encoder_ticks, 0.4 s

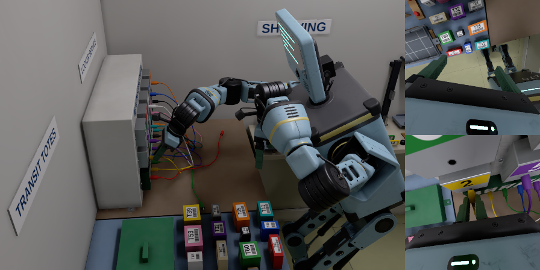R joints 124 7 -86 65 63 -78 60, 704 -17 188, 57 1 -82, -1 -100 -1, 14. L joints 149 49 -76 118 126 -111 49, 355 214 334, 0 0 -100, -48 -88 0, 110. Torso joints 381. Base. Camera 626 1227 1056, -6 -84 -53, -100 8 -1
3457,2127,1074,2787,2766,1159,2734,14,3738,2607,1182,3386,3485,790,2609,110,381,0,0,2048

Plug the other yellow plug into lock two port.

3454,2123,1074,2774,2757,1173,2731,0,3736,2607,1181,3384,3483,790,2607,110,381,0,0,2048
